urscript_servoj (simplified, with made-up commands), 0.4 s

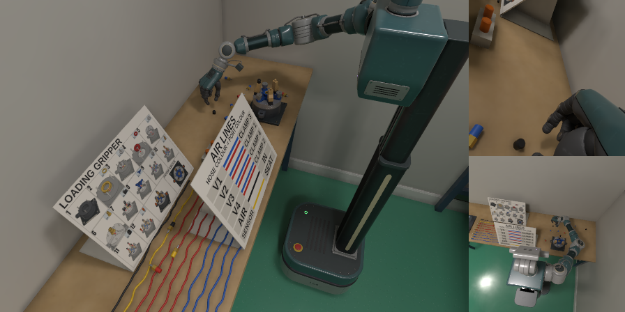R joints 57 30 -68 59 90 -50 -46, 649 -102 65, -1 0 -100, 50 87 0, 16, tips 15 25 124, 15 68 125, 7 44 74, -10 41 66, -21 39 60. Torso joints 813. Base. Camera 190 899 884, 23 -64 -73, -94 -33 0
servoj([0.9894, 0.5234, -1.1852, 1.0287, 1.5653, -0.8733, -0.8015])
rq_move(214)
set_thumb([0.015, 0.025, 0.124])
set_index([0.015, 0.068, 0.125])
set_middle([0.007, 0.044, 0.074])
set_ring([-0.010, 0.041, 0.066])
set_little([-0.021, 0.039, 0.060])
set_torso([0.813])
set_base([0.000, 0.000, 0.0000])

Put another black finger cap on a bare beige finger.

servoj([0.9817, 0.4989, -1.1900, 0.9824, 1.5693, -0.8403, -0.8306])
rq_move(212)
set_index([0.015, 0.069, 0.126])
set_middle([0.007, 0.043, 0.073])
set_ring([-0.010, 0.041, 0.065])
set_little([-0.022, 0.039, 0.059])
set_base([0.000, 0.000, -0.0003])
